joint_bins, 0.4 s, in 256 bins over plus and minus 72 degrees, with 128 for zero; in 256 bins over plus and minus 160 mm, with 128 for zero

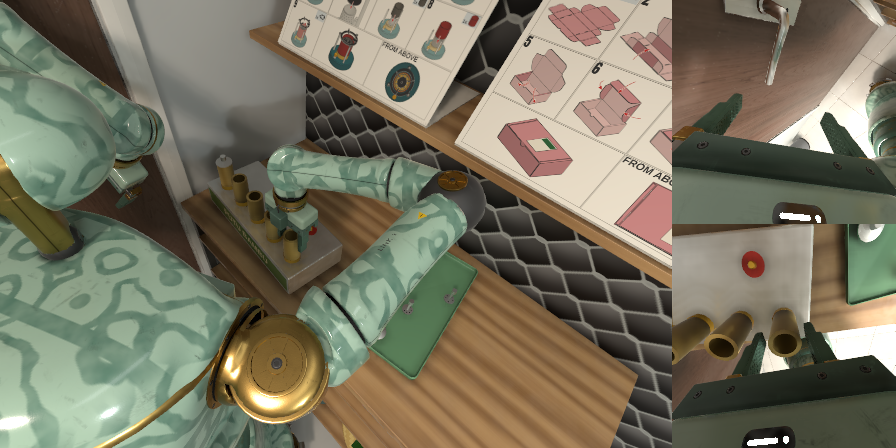R joints 113 31 -108 119 122 -89 133, 406 -105 145, -1 0 -100, -38 -92 0, 54. L joints 159 20 -131 138 156 -108 103, 310 251 283, 2 67 -74, -25 -72 -65, 110. Torso joints 291. Base. Camera -32 -308 772, 63 15 -76, 32 -94 8

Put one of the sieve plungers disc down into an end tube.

138 139 130 123 144 118 117 126 128 128 128 128 128 128 128 255 128 128 128 128
